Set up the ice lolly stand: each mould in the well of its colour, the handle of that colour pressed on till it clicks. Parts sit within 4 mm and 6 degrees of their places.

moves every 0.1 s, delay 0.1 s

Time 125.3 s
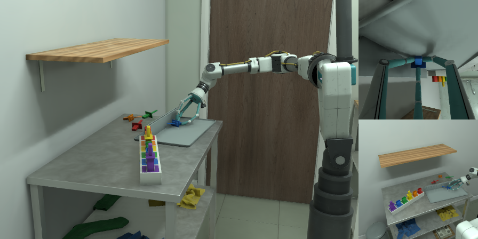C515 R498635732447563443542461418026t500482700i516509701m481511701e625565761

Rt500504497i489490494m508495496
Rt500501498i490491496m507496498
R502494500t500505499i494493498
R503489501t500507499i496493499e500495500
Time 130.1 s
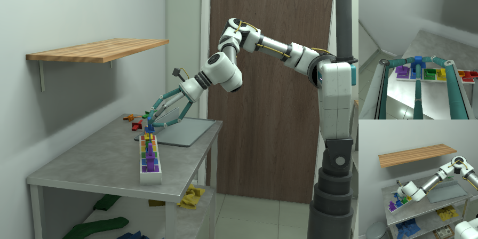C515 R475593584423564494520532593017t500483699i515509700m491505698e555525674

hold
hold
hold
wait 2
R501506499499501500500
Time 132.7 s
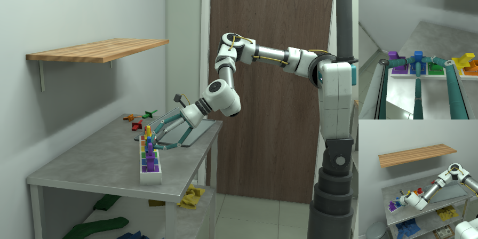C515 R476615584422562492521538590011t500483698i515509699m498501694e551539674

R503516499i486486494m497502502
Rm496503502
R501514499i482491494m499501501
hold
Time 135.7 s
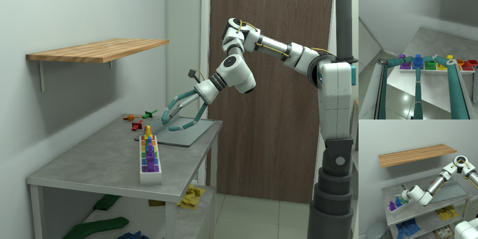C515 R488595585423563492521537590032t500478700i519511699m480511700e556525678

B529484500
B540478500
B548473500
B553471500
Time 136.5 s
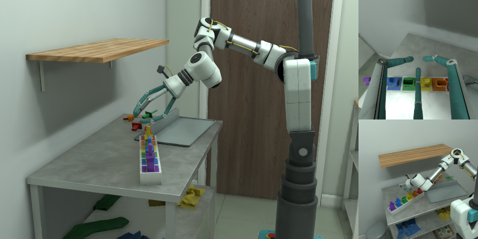C515 R461595608423563492521537590032t500478700i519511699m480511700e526525704

B534482500
B523488500
B510494500
hold
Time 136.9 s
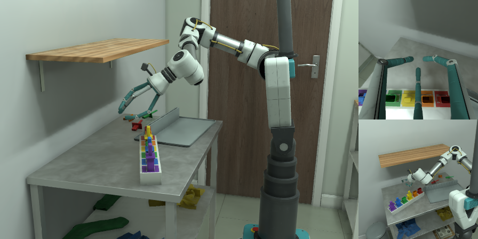C515 R445595622423563492521537590032t500478700i519511699m480511700e513525714

hold
hold
hold
hold
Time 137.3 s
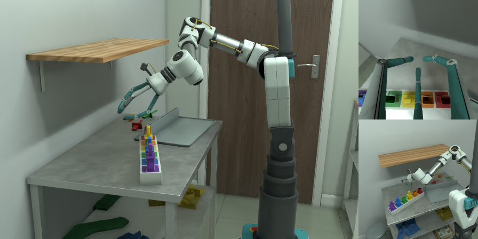C515 R445595621423563492521537591032t500478700i519511699m480511700e512525714

hold
hold
hold
hold
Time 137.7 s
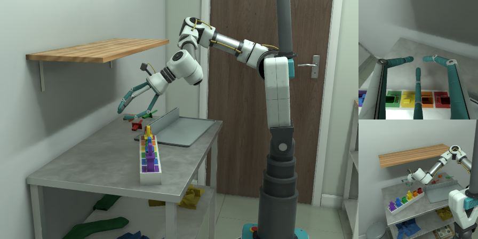C515 R445595622423563492521537590032t500478700i519511699m480511700e513525715

R500499505502502499500t500498500i502501500m499500500
R498499511503505497500
R496500517506510494500t500499500i501501500
R495502522509515492500
R495506530512520490500
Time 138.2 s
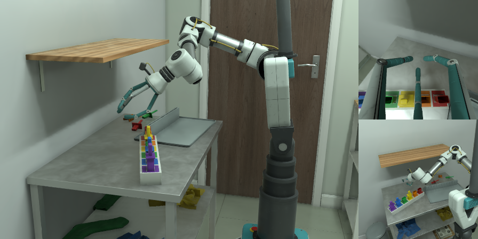C515 R444595625424565497526534590035t500476700i521512699m479511700e513524715

R496511538514523489500
R498515550515526488500
R499518560516527488500
R501521568515528488500
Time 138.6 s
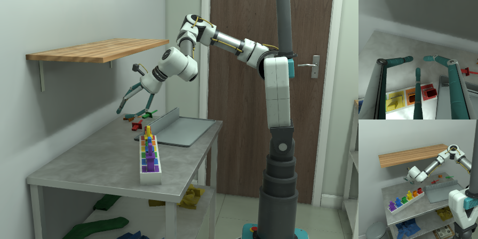C515 R443599638434572522549518585035t500476700i520512699m479511700e513522708

R502523573514528488500
R502525576512528488500e495513503
R501525577511527488500
R500525577510528488500
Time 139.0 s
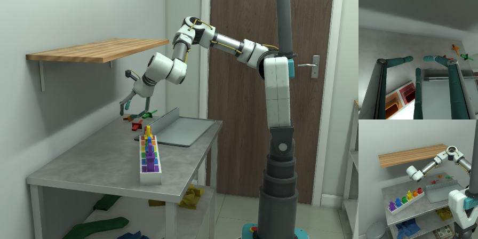C515 R444606662454574550573499569035t500476700i520512699m479511700e512525707

R498526575510529487500
R495526570509530486500
R493526563509530486500
R493523552508527487500
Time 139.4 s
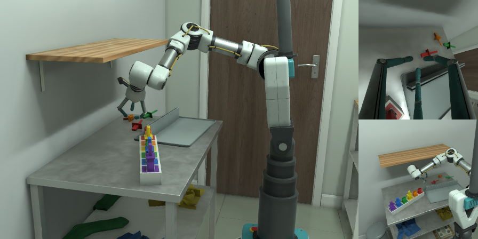C515 R445614687483572568589481542035t500476700i520512699m479511700e509532709

R493520543507524488500
R494517533506519490500
R495515526504515492500
R497515520503510495500
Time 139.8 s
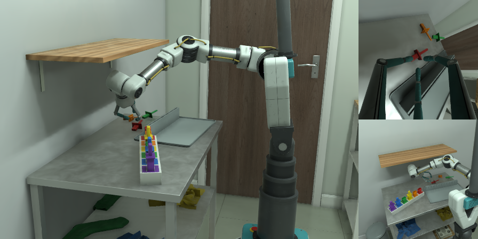C515 R444621703512567573593466515035t500476700i520512699m479511700e506545703

R499514515502507497500
R500511509
hold
hold
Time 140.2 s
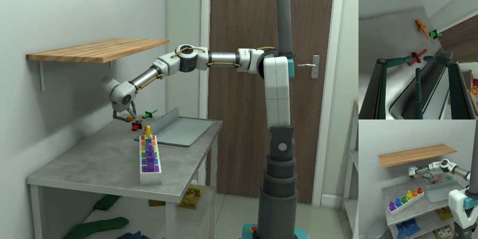C515 R444626709523564573592461505035t500476700i520512699m479511700e506554699

R501499500
hold
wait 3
R502498500
hold
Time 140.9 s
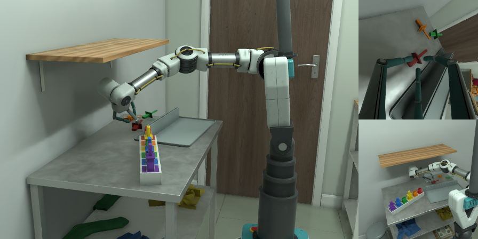C515 R444626709523564573592461504035t500476700i520512699m479511700e506555699

hold
hold
hold
R504505500e499503497
R505512502e499506499
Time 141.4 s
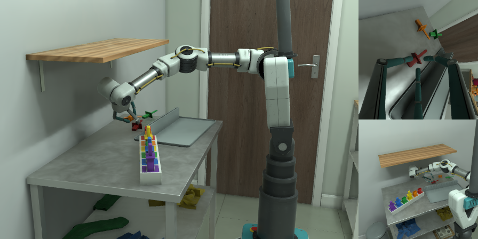C515 R444626709523564573592461504035t500476700i520512699m479511700e506554699

R506517503
R505518504
R504516504
R503514503
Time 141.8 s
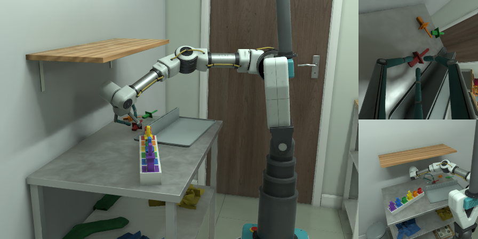C515 R445631710523564573592461504035t500476700i520512699m479511700e506555700

R503512502
R503509501
R502505500
R502502500501500500500
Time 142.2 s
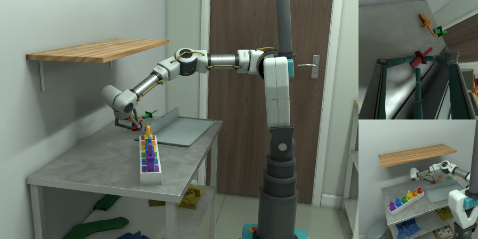C515 R446635711523564573592461504035t500476700i520512699m479511700e505558701

R501500499
Rt500503500i498499500m503499500
Rt500509500i493496500m508496500
Rt500512500i490494500m511494500
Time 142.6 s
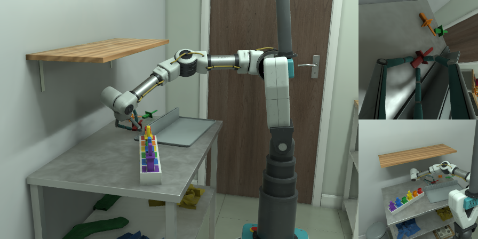C515 R446636712523563574592461504034t500477700i520512699m479511700e505559701

Rt500502499i498498499m502499499
Rt500503497i496497497m506494496
Rt500502498i499499498m505494496
Rt500506499i496498499m506494498
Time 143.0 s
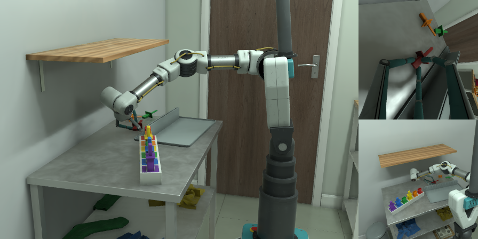C515 R446636711523563574592461504022t500482699i514508698m485510699e505559701

R501494498
R501489497
R500482496m505493498
R500477494
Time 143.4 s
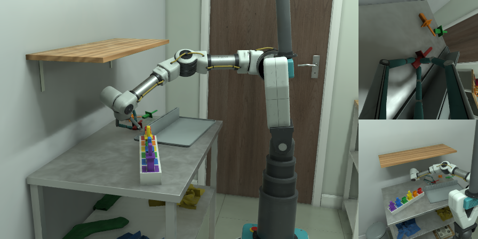C515 R446635711523563574592461504018t500483699i510506697m486510699e505558701

R500475494
R500477494
R500483495e501493493
hold
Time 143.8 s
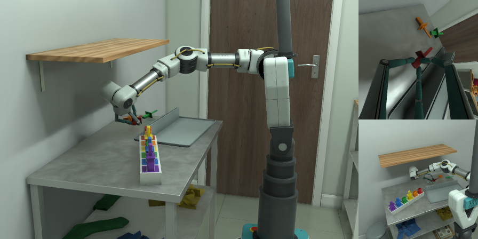C515 R445628710523563574592461504018t500483699i510506697m486510699e506555700

hold
hold
Rm504492498
hold
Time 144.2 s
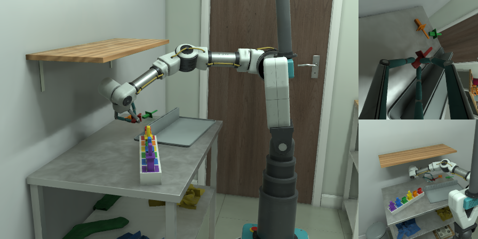C515 R445626709523563574592461504018t500483699i510506697m486510699e506553699

R502498499
R504491496501500502500
R506484492501500506500
R509479486503501514500
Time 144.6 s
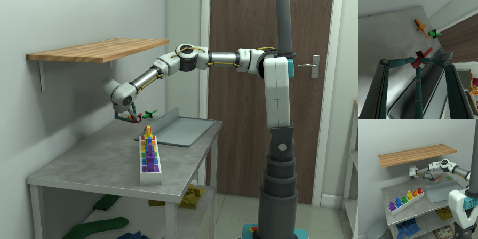C515 R445626709523563574592462504018t500483700i510506697m485510699e506552700

R513477480503503523500
R518476472503505533500e508457520
R522473465501506540500e510452517
R527470456497507544500
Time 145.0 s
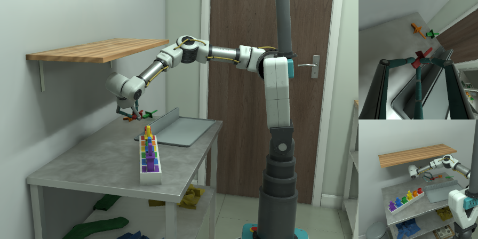C515 R447619704511564576598481501018t500483700i510506697m485510699e507542705

R530468450493508545500t500506498i499499500m506492497e519440502
R533468445487509544500m505492498e521441498
R534467441483509542500m506492497
R535468441477509539500t500507498i498499499m507490497
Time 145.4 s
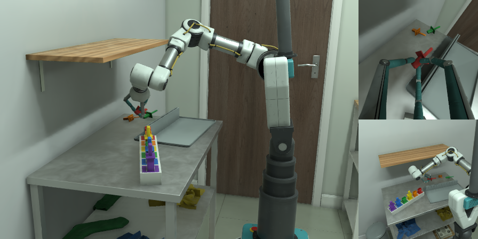C515 R453610690485567572596528494017t500483699i509505697m485510699e512524708

R533469443473509536500t500508498i497498499m509489496
R530471448470508532500t500507498i499499500m507490497
R527474453467508529500t500508497i498499499m509489496
R523477459465507526500t500505499i503502501m505492498
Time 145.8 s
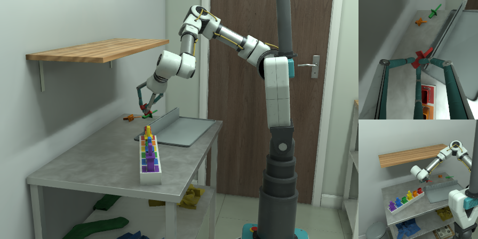C515 R462601671461573556576560474015t500483699i507504696m485509699e518512710

R519480466464506524500t500506498i502502500m506492497e508499541
R516483472463505522500t500505499i503502501m505492498
R513487478462505520500
R510490484463504517500
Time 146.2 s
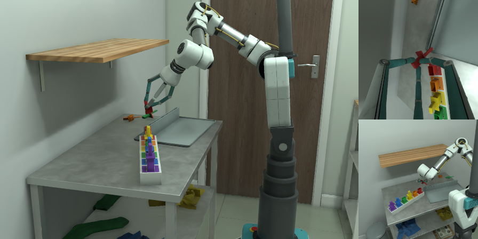C515 R467595658443576531556563446017t500483699i509505697m485510700e521509721

R508493488466503514500m505492497
R506496491470502511500
R504498494475501510500
R503501495480501507500
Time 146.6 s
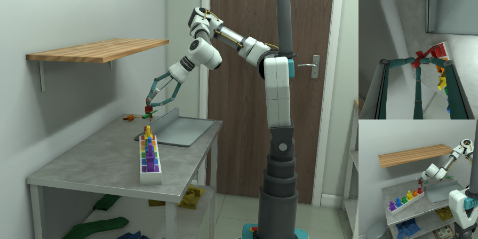C515 R469593652431572505544547423018t500483699i510506697m485509699e523515737

R503503496485500505500
R502502497491500503500
hold
R501500498498500501500
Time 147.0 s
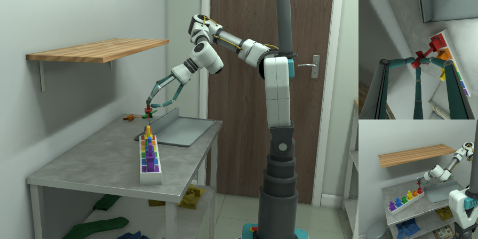C515 R469593650427568492541534415018t500483699i510506697m485509699e523523745

hold
hold
hold
hold
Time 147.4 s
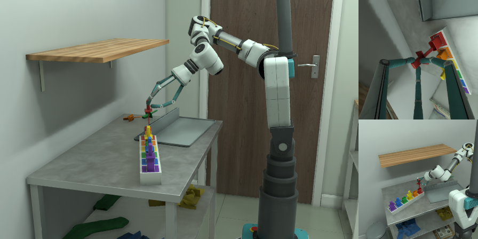C515 R469593650426567491540533415018t500483699i510506697m485509699e523524745

hold
hold
R500500499
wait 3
R501499498
hold
hold
R501505498502498502500
R500512498503497503500
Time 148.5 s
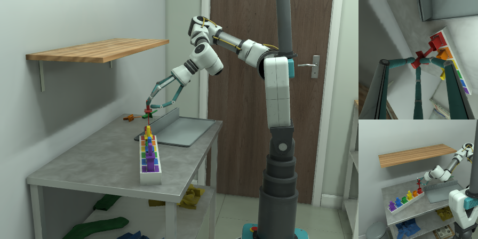C515 R469593650426567491540533415018t500483699i510506697m485509699e522524745

R500520498504496503500e495509498
R500523498503497503500e493513498
R501525498
R501525499501499501500
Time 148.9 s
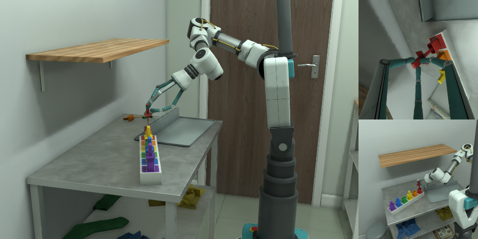C515 R468598650425565490542537417018t500483699i510506697m485509699e521526744

R501523499
R501521499
R501517499
R501514499
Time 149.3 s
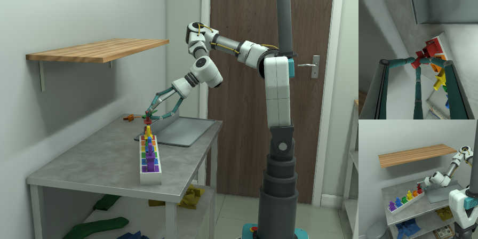C515 R468606650424564490543538418018t500483699i510506697m485509699e519531743

R501511499
R501509499
R501508499
R501509499
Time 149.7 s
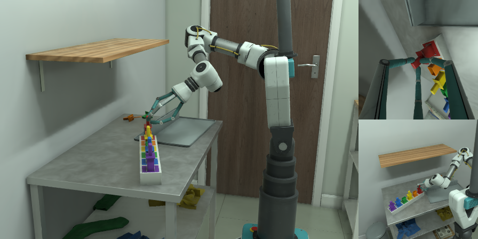C515 R469610650424564490543538418018t500483699i510506697m485509699e517535743

R501510499
R501512499t500507497i498499499m508492497
R501514499t500508498i497498499m511493497
R502513499t500510497i495497498m513493496
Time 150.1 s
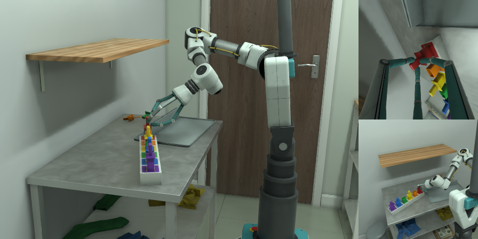C515 R469612650424564490543538418019t500482700i510506697m483508699e517537743

R502513499t500510497i495497498m514491495
R503514499t500512496m516490494
R503516499i497498499e498506500
R503516500e498507498
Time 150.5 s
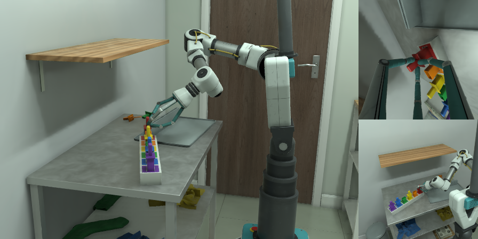C515 R469615650423563490542538418014t500482699i503502695m483507699e516539742

R502514500i502501501m518492494
Rt500513496i507504504
R500510499501500498500i504502503
hold
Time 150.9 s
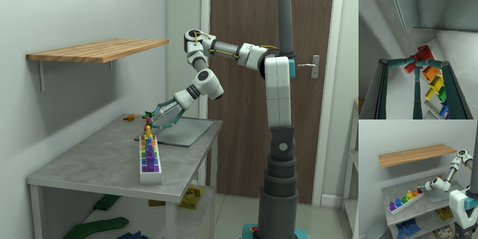C515 R470617650423563490542538418013t500482699i498499691m483507699e515540742

hold
hold
R500503500t500507499i502501502m509496498
R500498500t500501500i500501500m499500500
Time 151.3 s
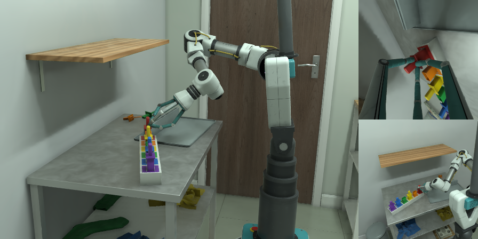C515 R470617650423563490542539418013t500482699i498498691m484507699e515540741

R500496500t500499500i501501500
R500495499t500498500i502501500m499501500
R501495499t500498500i503501501m499501500
R501495499t500498500
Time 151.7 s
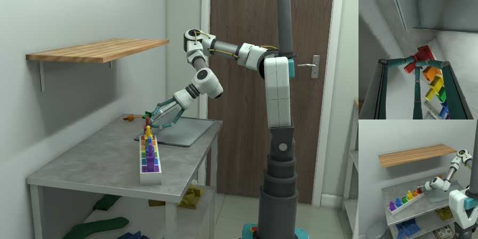C515 R470616650424564491543538418015t500480699i498499691m481508699e516539742

R502495499i502501500
R502493499i511507504m500501500
R507486499i514509506m500502500
R511479500t500499500i515509505m499503500
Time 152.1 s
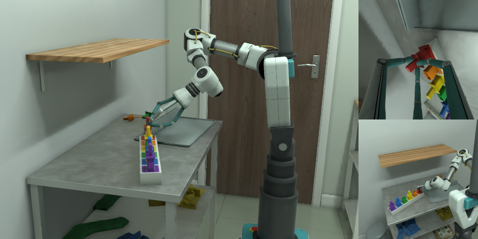C515 R470615650424564490543538418019t500478699i503502693m481509699e516538742

R512473503i512507504
R507470509502500499500i506503502
R490469525508502494500
R473469541516503489500e527455517
